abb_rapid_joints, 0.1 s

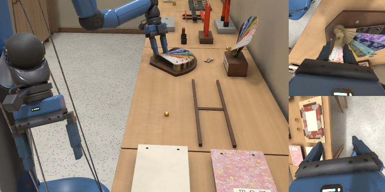R joints 43 -7 129 0 -98 -149, 355 -473 992, 31 -29 -91, -93 -30 -22, 94. L joints 56 10 90 24 -103 -94, 377 502 882, 29 -27 -92, 67 74 0, 42. Torso joints 756. Base. Camera 679 -992 1435, -22 86 -46, 97 25 0
T_ROB_R: MoveAbsJ [43.1,-6.7,129.2,0.0,-97.7,-148.8], vmax, fine, tool0;
T_ROB_R: g_MoveTo 94.0;
T_ROB_L: MoveAbsJ [56.3,9.8,90.0,23.9,-102.6,-93.9], vmax, fine, tool0;
T_ROB_L: g_MoveTo 41.8;
Set_torso [755.9];
Set_base [0.0,0.0,0.0];

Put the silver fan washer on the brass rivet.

T_ROB_L: MoveAbsJ [56.3,9.9,91.8,24.1,-104.3,-93.1], vmax, fine, tool0;
Set_base [0.2,-0.2,0.0];
